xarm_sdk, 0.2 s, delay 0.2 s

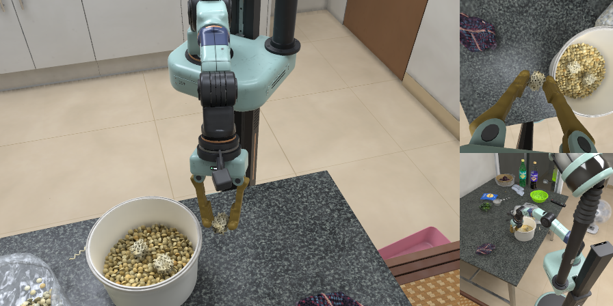R 455 262 939, 28 17 -94, 33 -94 -7, 26. Camera 855 505 1520, -64 -36 -68, -49 87 0
arm.set_servo_cartesian([454.9, 261.8, 938.7, -175.5, -18.8, 17.7])
arm.set_gripper_position(222)

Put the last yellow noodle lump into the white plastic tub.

arm.set_servo_cartesian([477.6, 189.3, 931.2, -175.2, -14.0, 4.8])
arm.set_gripper_position(196)
